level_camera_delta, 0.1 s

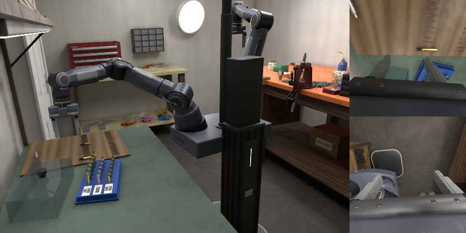R 377 139 1770, 0 100 0, 88 0 48, 110. L -468 416 1083, 4 99 -14, 96 0 29, 72. Base. Camera 547, -1 31 95, 100 4 0

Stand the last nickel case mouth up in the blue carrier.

R500500500 L456517509477540498500 B500500500
